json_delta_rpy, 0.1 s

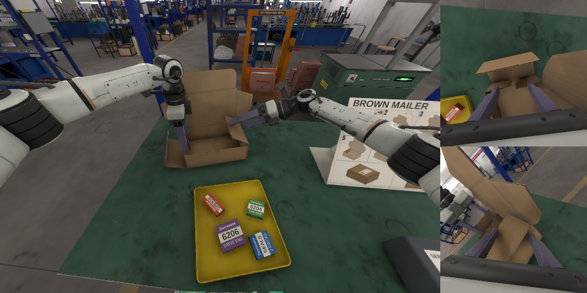R 644 -74 107, 17 84 -51, 54 -51 -67, 86. L 577 139 87, 1 0 -100, 99 12 1, 79. Base. Head 0 46. Camera 148 -1 484, 70 0 -71, 0 -100 0

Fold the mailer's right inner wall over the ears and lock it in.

{"right": {"position": {"x": 2.5, "y": 0.4, "z": -4.1}, "rotation": {"roll": -3.1, "pitch": -0.7, "yaw": -2.2}, "grip": 0.55}, "left": {"grip": 0.62}}
